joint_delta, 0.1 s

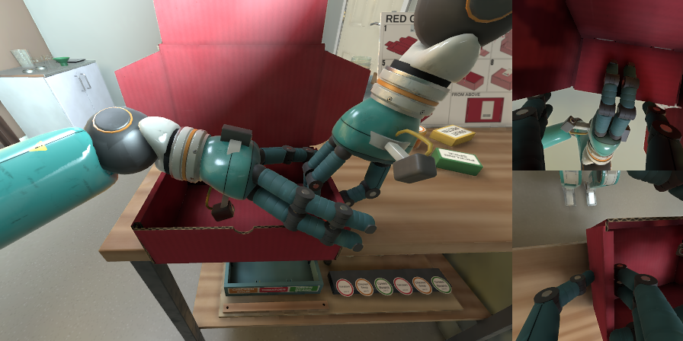R joints 70 59 -76 113 81 -61 -19, 396 -122 43, 2 29 -96, 5 96 29, 6, tips 0 -12 144, 12 11 145, -12 11 146. L joints 36 24 -40 93 -76 52 27, 374 -105 98, -12 -97 -22, 99 -10 -11, 126, tips 0 75 146, 12 -74 147, -12 -74 147. Torso joints 486. Base. Head -4 37. Camera 194 -6 257, 80 -6 -60, -7 -100 0

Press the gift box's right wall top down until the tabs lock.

R542462469487481441546494t500503499i500495498m500495498 L496497494481502503509500t500501500i500500500 B500500500
